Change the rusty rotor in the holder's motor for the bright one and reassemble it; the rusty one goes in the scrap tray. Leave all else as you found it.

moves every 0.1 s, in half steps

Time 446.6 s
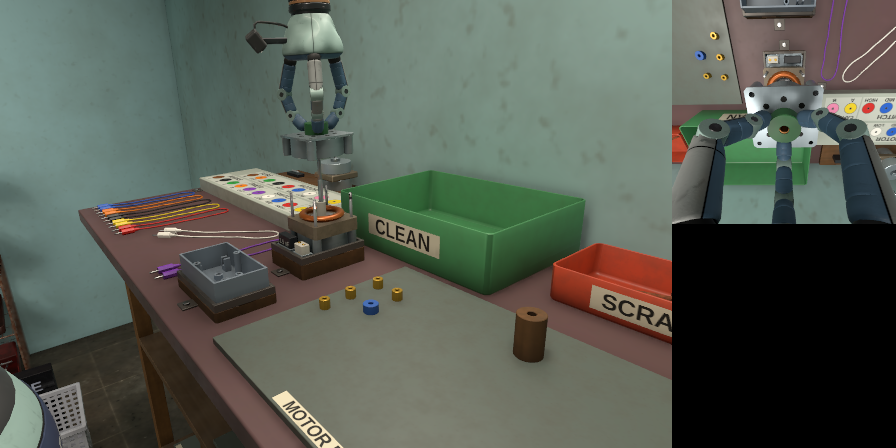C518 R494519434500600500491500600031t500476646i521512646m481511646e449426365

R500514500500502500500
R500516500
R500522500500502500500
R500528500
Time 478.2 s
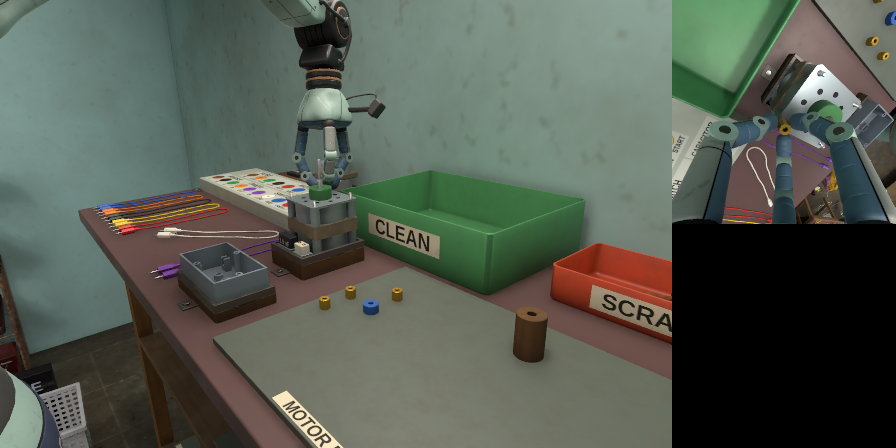C518 R495544446497598480431483430016t500484646i513508647m486508647e458451388

R499500497509476504500i499499499m504498500
Rt500499500m504497500
Rm504497500
Rt500503499i498498499m502499499
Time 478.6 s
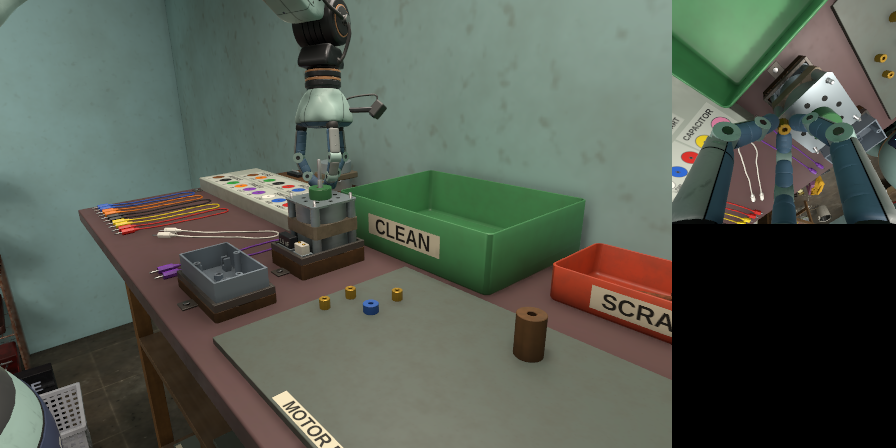C518 R495544446497599483439485422012t500485647i513508647m490506647e458449387

R500500500500516496500t500507498i493495497m505497497
R502500501499558488500t500509497i491495496m506497496
R499500502496596483500t500508496i491494495m507495495
R499500502498614480500t500508496i490494495m508494495
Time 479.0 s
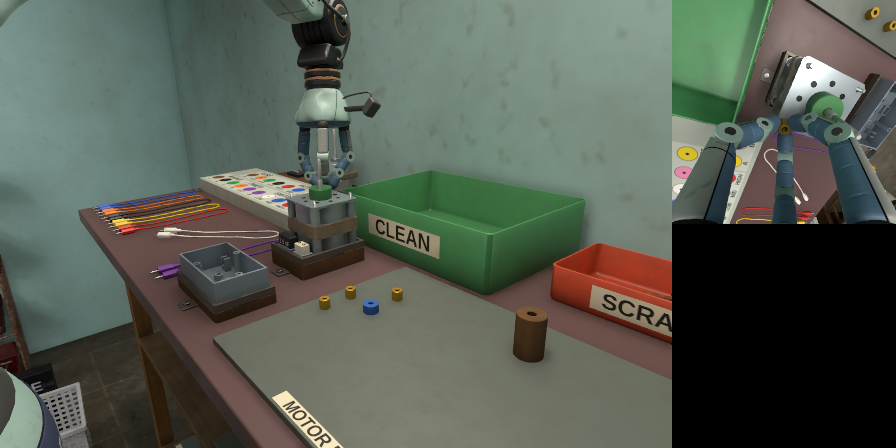C518 R495545446497599483408491461009t500487647i512507646m491507646e458449387

R500498500496616479500t500509495i489493493m508493494
R500498500496618479500t500510495i487493493m509492494
R499498502496616479500
R500498500497618477500
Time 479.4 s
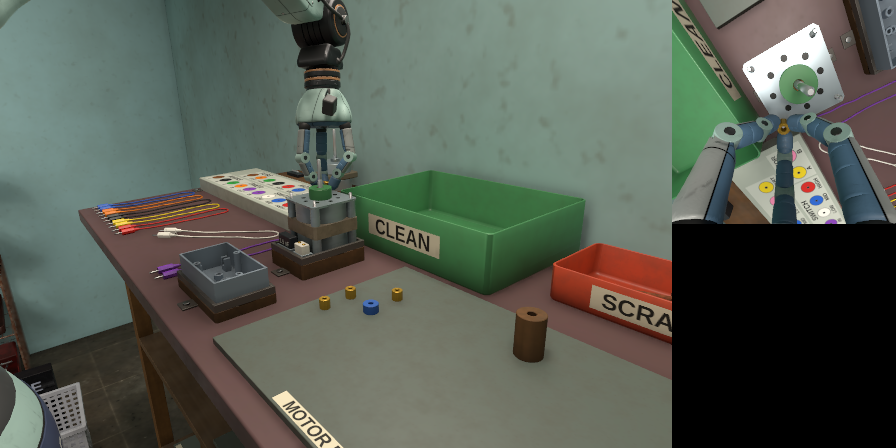C518 R495545446498598483412506547008t500487647i511506646m491506646e458449387

R500498500498614480500i488494493
R500498500498616480500
R500498500496618479500
R500498500496616479500
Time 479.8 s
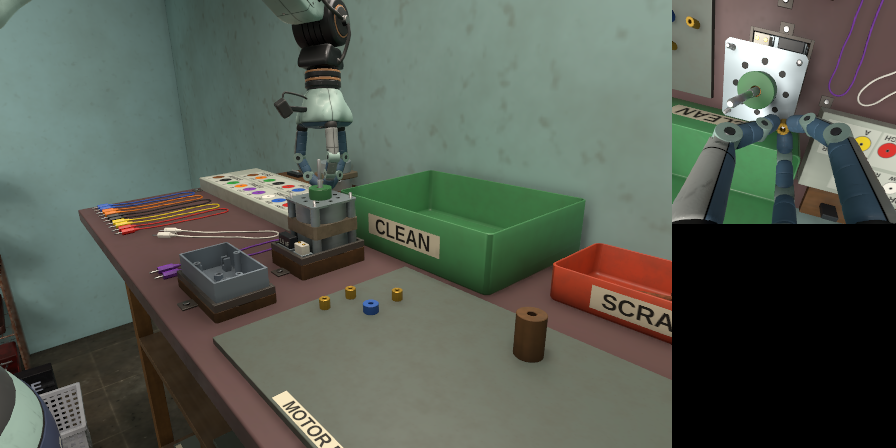C518 R495545446498598482480517597008t500487647i510506646m491506646e458449387

R500498500496618479500i489495494m508492494
R500498500498616480500
R500498500496618479500
R500498500496614479500
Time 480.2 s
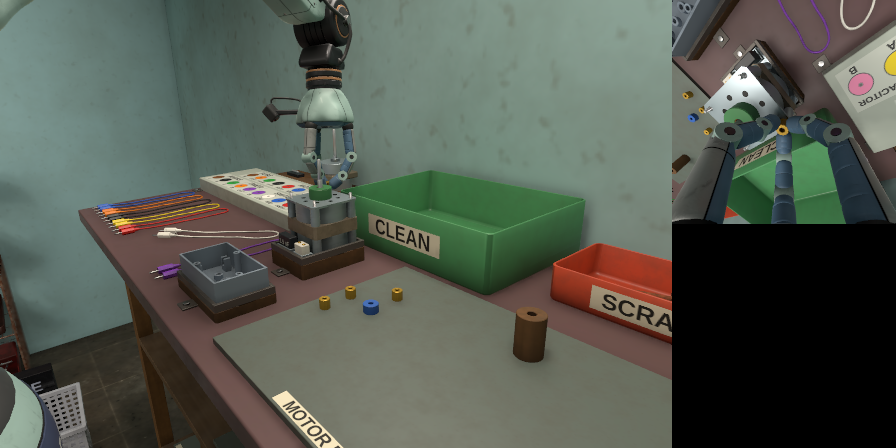C518 R496545446497598482563516576008t500487647i509506645m490506646e458450387

R500498500496614479500t500512494i491495495m510491493
R501498498497618477500
R500498500498616480500
R498498499498616480500
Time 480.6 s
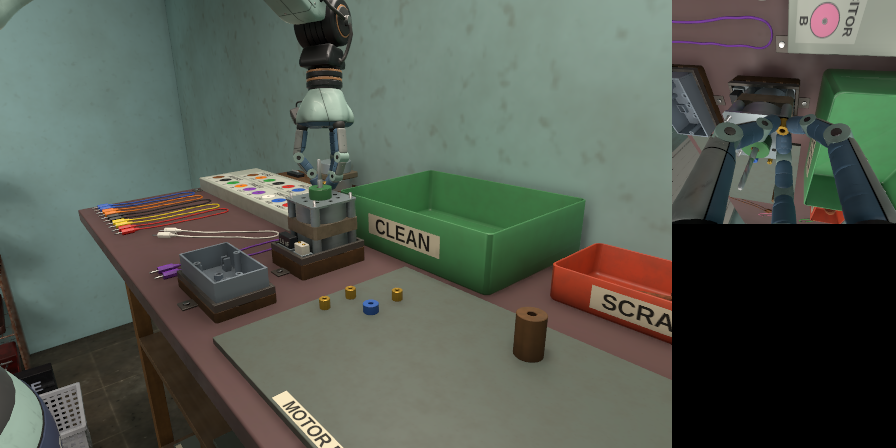C518 R496545446496598483600504500008t500487647i509506645m489506646e458450387

R498498499496618479500
R498498499496614479500
R498498499496616479500
R498498499496616479500
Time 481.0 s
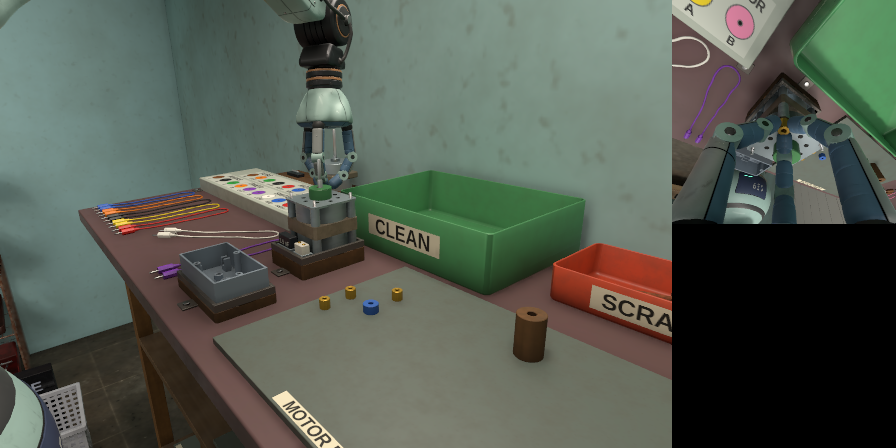C518 R495544446496598483564489424008t500488646i510507646m490506646e458449387

R500498500496616479500
R500498500496614479500
R498498499498608480500
R497498501498582484500
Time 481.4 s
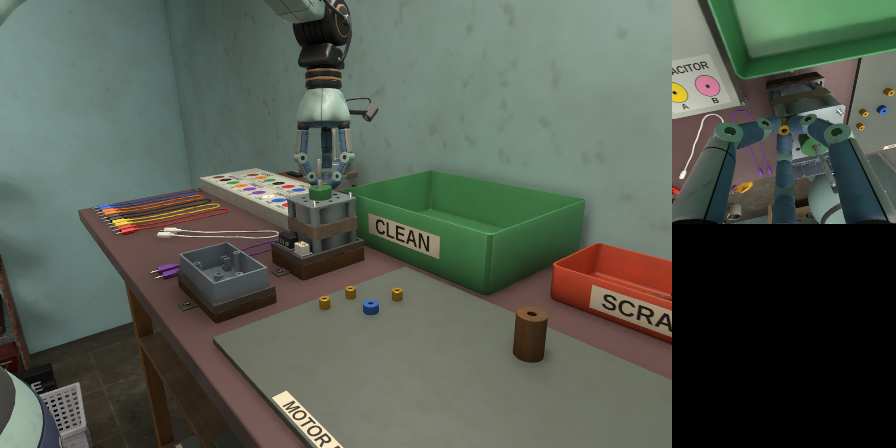C518 R495544446497599484487484402008t500488646i510507646m490507646e458449386

R499498502498552490500t500507497i494495497m507493496
R499498502495524496500t500502499i498499499m501498499
R501498503492494503500t500498500i501501500m498501500
R501500503489444515500t500496500i502502499m497502500
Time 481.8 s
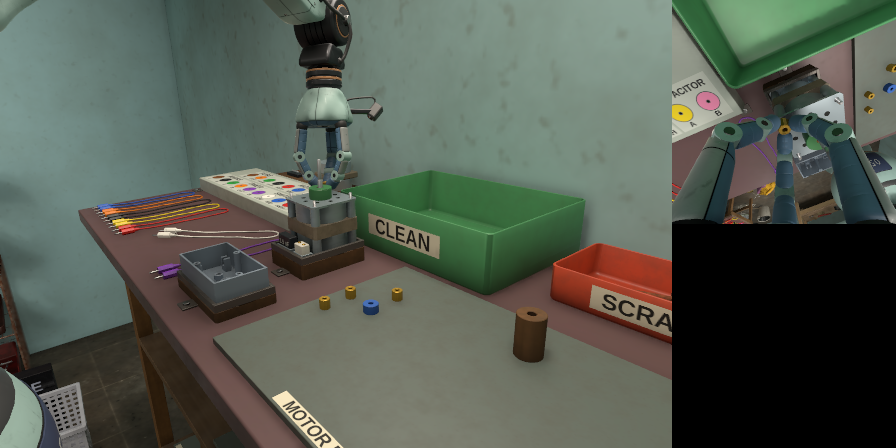C518 R495544446496598480480479404012t500487646i512509647m488508647e458450388

R501500503489404526500t500493500i505503499m494503500
R499500502494388530500t500492500i507503500m493503500
R500500500502386531500t500495500i505502501m495502500
R501500498505386533500i503500501
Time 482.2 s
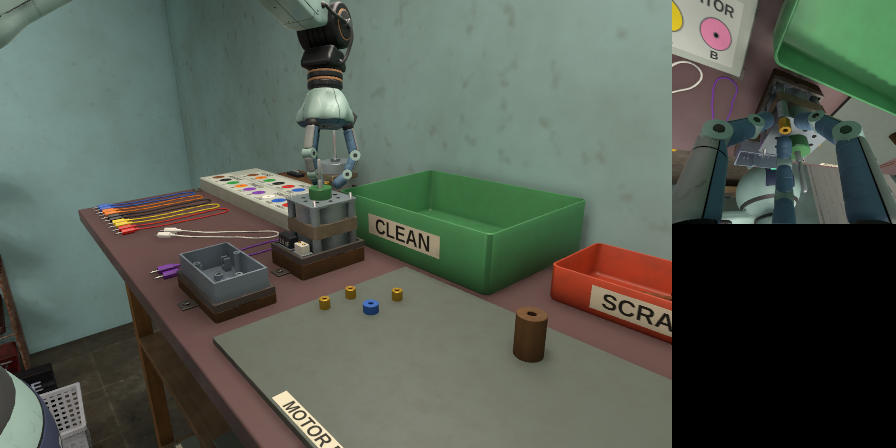C518 R495544446495596474561482423026t500479646i517511646m482510647e459455391

R501500498505386533500
R500500500503388532500
R500500500504388530500
R502500501505386533500
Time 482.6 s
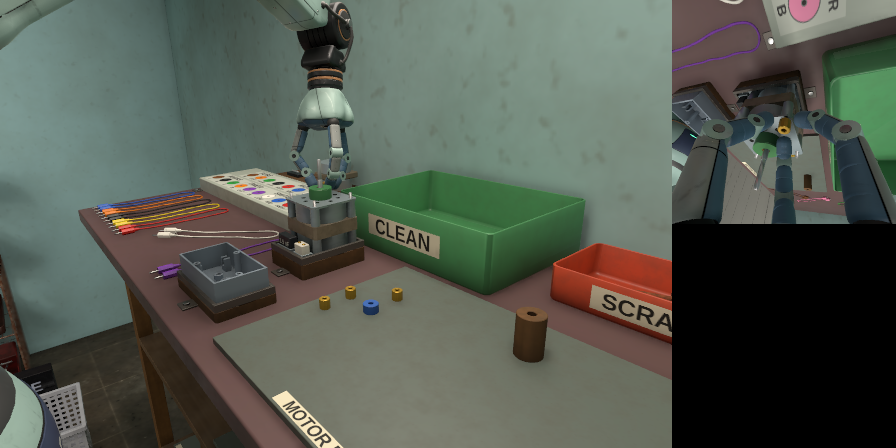C518 R495544446496596473600503495026t500479647i518510647m482511647e459455391

R500500500505386533500
R500502500505386533500
R499500502505386533500
R500500500505384533500
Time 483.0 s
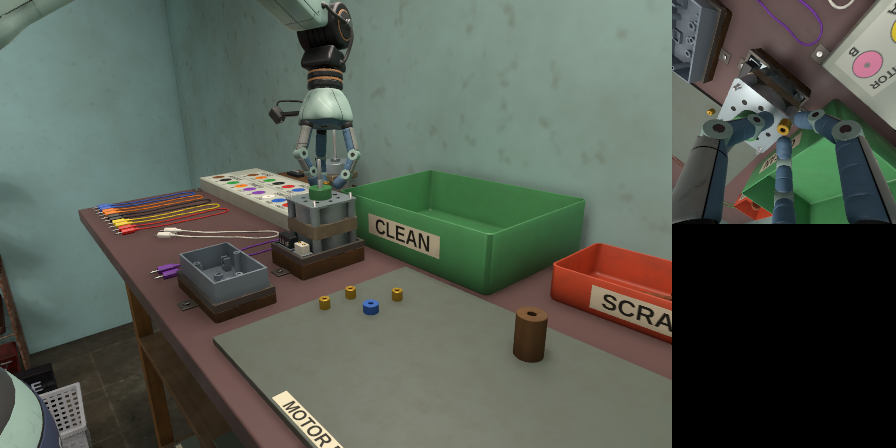C518 R495544446495596473565523572026t500479647i518510647m482511647e459455391

R500500500503386532500
R500498500504388530500
R500500500505386533500
R500500500505388533500
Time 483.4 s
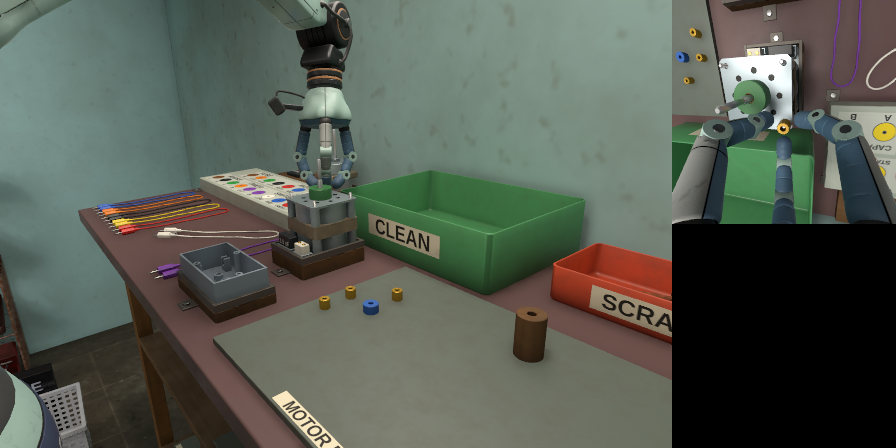C518 R495544446496596473484526595026t500479647i518510647m482511647e459455391

R500502500503386532500
R500500500503384532500
R500500500505386533500
R500500500505386533500
